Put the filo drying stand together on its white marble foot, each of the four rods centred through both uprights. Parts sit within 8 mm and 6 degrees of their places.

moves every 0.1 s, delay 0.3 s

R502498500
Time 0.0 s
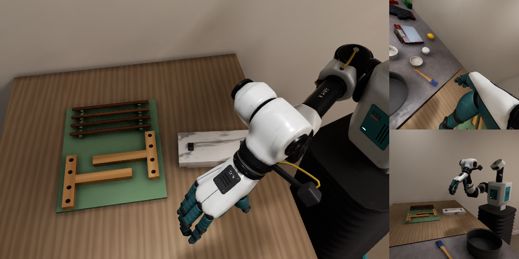C550 R512648319500600500411500454096t515488623i521606624m504606625r487607622l472604602e557660378

hold
Ri501500500r500489501l500498501
R501499500i502500500m501500500r500458494l502476507
Rm502500500r502436467l506446496
Rm502500500r503448447l507438468
Ri501500500r502476456l504462454
Rl502488462
Rl500500484
Rr500501495l501500494
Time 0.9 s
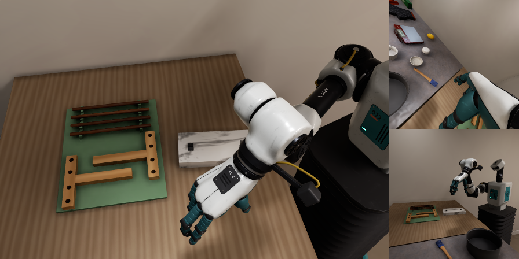C550 R511648319500600500411500454096t515488623i523606624m506606625r489543592l477551598e557660378

R501499500r500500498l500500498
R497499501500501501500r500500498
R490501502499503502500r500500498
R482503504498505503500r500500498
R473505508497507504500
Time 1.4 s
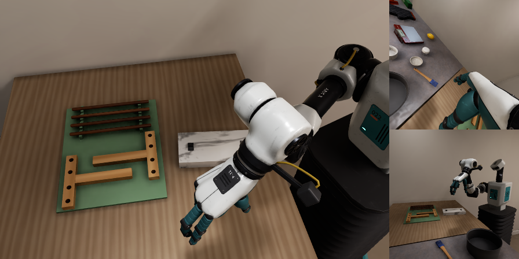C550 R511648319500600500411500454096t515488623i524605624m506606625r490540568l479539560e556660378

R465506511497509506500
R458507514497511507500
R453508518496512508500
R447510524496514510500
R442511530496514512500
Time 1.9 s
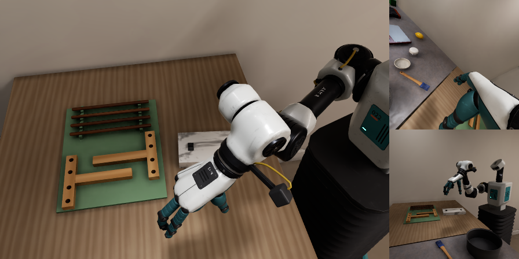C550 R499650323493600497407493464096t515488623i524605624m506606625r490540566l478539560e553662381

R438511536496515514500
R437511542497515515500
R437511547498515517500
R437510554499514518500
R439510560500513519500
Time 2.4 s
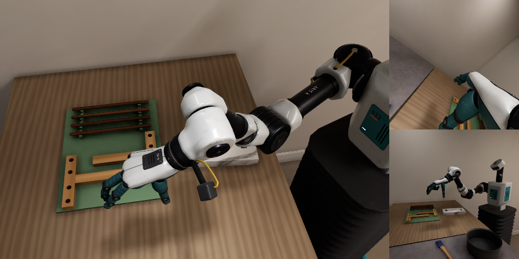C550 R467656337473596494404473489096t515488623i524605624m506606625r490540566l478539560e545667391

R442509565501512520500
R447508567503510521500
R451506570505508521500
R458505571506506521500
R464505571507504520500
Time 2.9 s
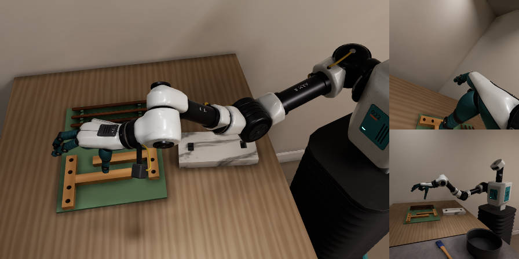C550 R433662367444583504418444512096t515488623i524605624m506606625r490540566l478539560e538675407

R470504568508501519500
R477503565510499517500
R483505563511497515500
R488506558511495513500
R493507554512494511500
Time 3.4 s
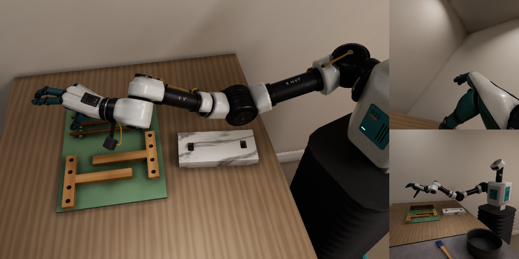C550 R409665406419556518445417510096t515488623i524605624m506606625r490540566l478539560e534682427

R497507550512493509500
R501508546512492507500
R505509542512491504500
R507511539511491502500
R509510535510491500500
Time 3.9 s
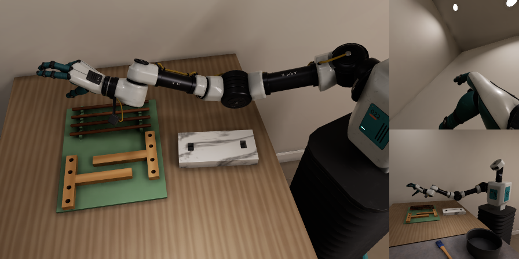C550 R401669437407533519465407487096t515488623i524605624m506606625r490540566l478539560e534685448

R511510531509491499500
R513509528508492498500
R513509525508493498500
R512507521507494497500
R511506518505495497500
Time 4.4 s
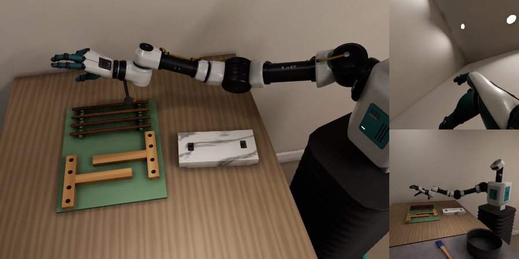C550 R403676458404527509472411463096t515488623i524605624m506606625r490540566l478539560e537685463

R510504514504496498500
R508503510503497498500
R506501506
R505499502
hold
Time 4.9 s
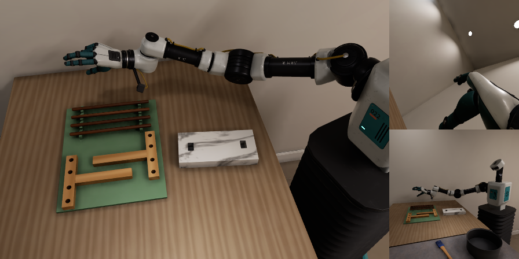C550 R408681469405531502473418450096t515488623i524605624m506606625r490540566l478539560e540684472

hold
hold
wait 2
B499498506
B496495516
B494491528
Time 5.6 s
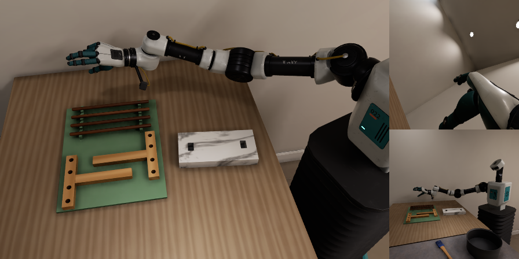C550 R409683471405532501472419449096t515488623i524605624m506606625r490540566l478539560e541684474

B492488538
R502497500501500500500 B490485548
B488482558
B487479565
R503498499 B486478571
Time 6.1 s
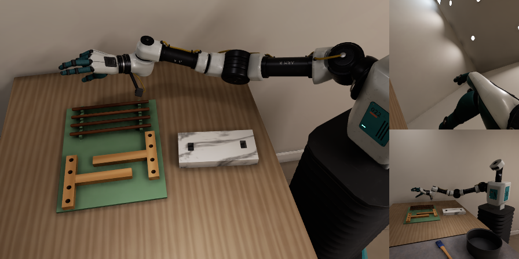C550 R405683457405532494476419447096t515488623i524605624m506606625r490540566l478539560e536684470

B485477574
B484476576
B484475578
B485476576
B486477572
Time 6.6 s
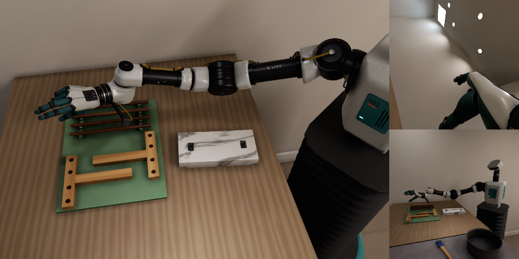C550 R399683411410532471490419442096t515488623i524605624m506606625r490540566l478539560e523683455

B487478567
B488480561
B489483553
B490487544
B493490533
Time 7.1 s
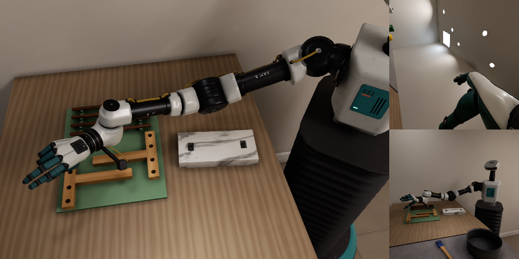C550 R407683358422532447507419442096t515488623i524605624m506606625r490540566l478539560e513684436

B495493523
B498497511
hold
hold
hold
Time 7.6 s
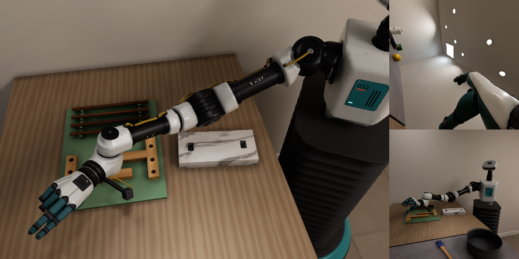C550 R416682333430532436516419443096t515488623i524605624m506606625r490540566l478539560e510684425

hold
hold
hold
hold
R502500511505496500500t500502501i500497501m500498500
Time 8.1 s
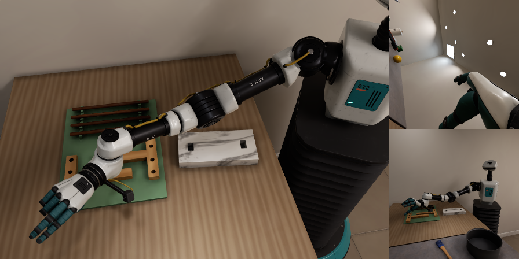C550 R417683331431532435516419443096t515488623i524605624m506606625r490540566l478539560e510684424

R501504523510492499500t500512501i500485501m500488500
R500506535517489496500t500511501
R502507542523488493500t500513501i500489500m500488500
R505508547527490490500t500512500i500490500m500488500
R508510550529492488500t500512500i500489500m500488500
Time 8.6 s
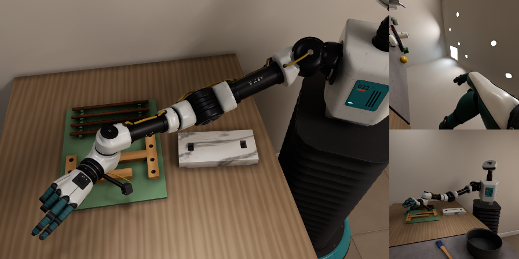C550 R417684335435537434519423439095t515491624i524600626m506603625r490540566l478539560e509683428

R510513553530494487500t500511500i500489500m500488500
R512515553530496487500t500501500i500501500m500499500
R512520553529499488500t500509499i500497499m500496499r500501499l501501499
R512523550526500489500t500502500i500497500m500495500r500501500l501500500
R510526546523501491500t500504500m500495500
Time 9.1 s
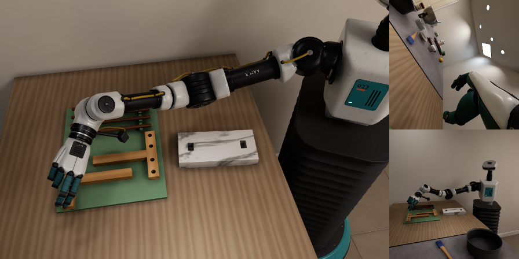C550 R419692360456576452521456412056t515511625i524580626m506583625r490540566l478539560e504677439

R508527537518502493500t500502500m500499500
R506524523511501496500t501515498i499493499m500495499r500500498l500501498
R504520512506500498500t500501500i500499500m500499500r500499500l500501500
R504511504i500501500
Rr500500501l500500501
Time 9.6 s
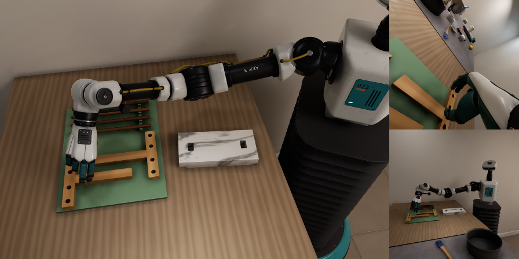C550 R424707387473596491515495401046t515516624i524577626m506578625r490541566l479539560e503676443

R503498501
hold
R503499501
R503505502499501500500
R504512502
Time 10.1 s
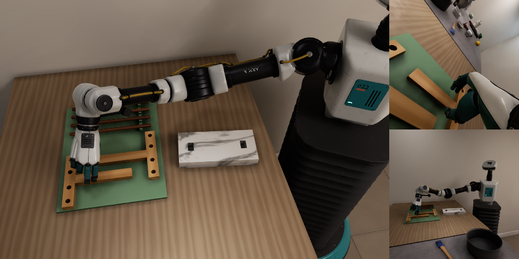C550 R424713390474597496515500401044t515517624i523576625m506576625r490540566l479540559e504677444

R504514502
R503513501
R503511501
R503509501
hold
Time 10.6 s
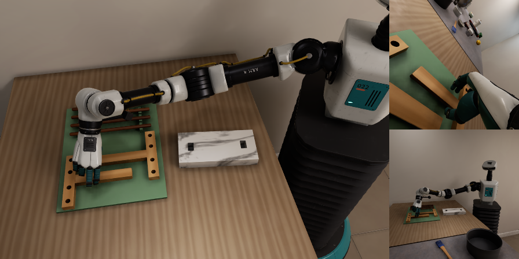C550 R425718390474597496514500401044t515517624i523576625m506576625r490540566l479540559e504679446

R503499501
hold
hold
R503497501
R503496501i501500500
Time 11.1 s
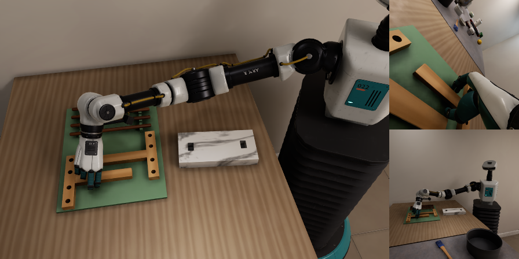C550 R425722390474597496515499401044t515517624i523576625m506576625r490540566l479540559e505680446

R502496501501500501500
hold
R503498501500500500500
hold
hold
hold
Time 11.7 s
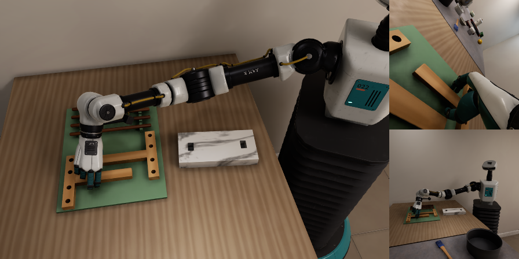C550 R425721390474597497515500401044t515517624i524576625m506576625r490540566l479540559e505680445

hold
R504497502
R505496502
R505495502
hold
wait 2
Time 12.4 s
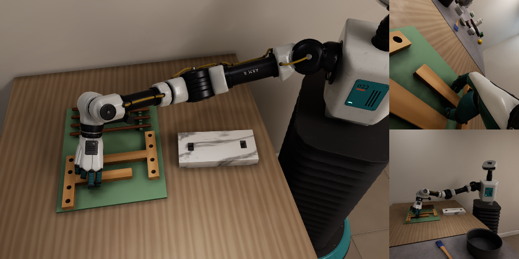C550 R425721390474597496515500401044t515517624i524576625m506576625r490540566l479540559e504680447

R502499501
R501500500
R501500500
hold
hold
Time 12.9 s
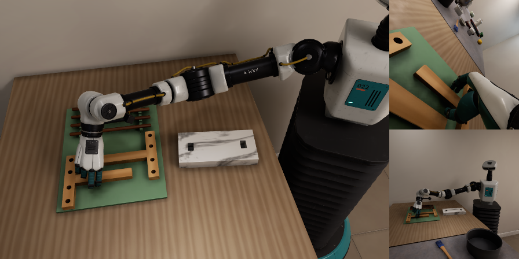C550 R425721390474597496515500401044t515517624i524576625m506576625r490540566l479540559e504680447

hold
Rt502516500i497494501m498493502
Rt501516500i498494501m497493501
Rt501516500i499494501m498492500
Rt502517498i500492500m499490498
Rt501520497i500492500
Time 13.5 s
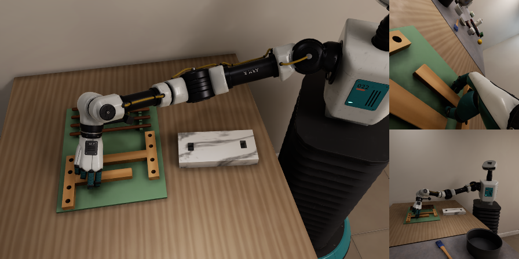C550 R425721390474597496515500401035t516524625i523574626m505573626r490540566l479540559e505680446

Rt501525493i500491499m500490498
Rt501526493i499490499
Rt500526492
Rt499526492i499489498
Rt498526492
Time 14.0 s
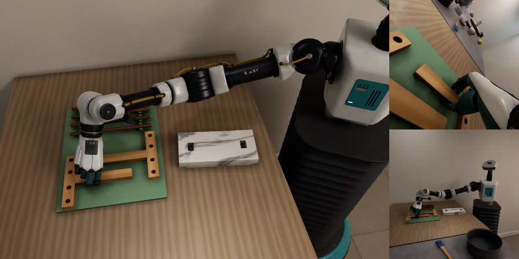C550 R425721390474597496515500401025t516532626i523571628m503571628r490540566l479540559e504680446

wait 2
R503487497499499501500
R505476491498498502500
R510468477495495505500
R517467462492493507500
R523467454491493508500
R527467452491494508500
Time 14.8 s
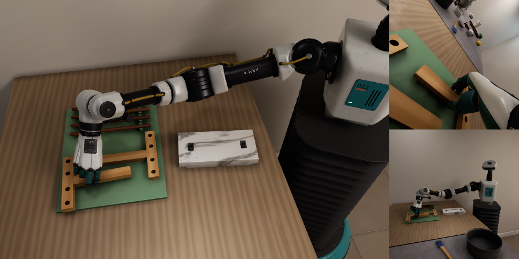C550 R425717388473596495516499401025t514532627i522571628m503573628r490540566l479540559e504679446

R530466452491494508500
R531466454491494507500
R532465455490494507500
R532465456491494507500
R533465457491494508500
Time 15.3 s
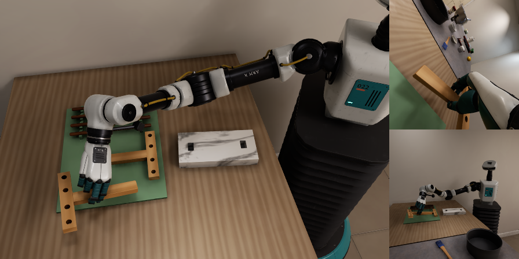C550 R436700364462590477529488405025t513533627i523571628m503573628r490540566l479540559e505682443

R534465457491494508500
R535466457490494508500
R535467458489495508500
R533469460488495508500
R530471462488495508500
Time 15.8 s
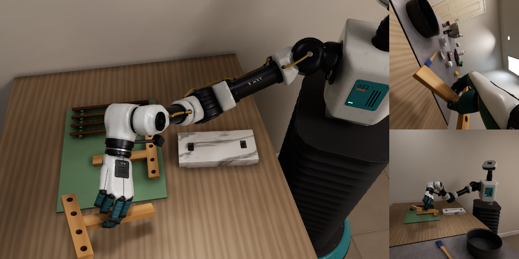C550 R452682338454578458541477412025t513532627i523571628m503573628r490540566l479540559e510687429

R524477471490496507500
R518483480493497505500
R510490490496498503500
hold
hold
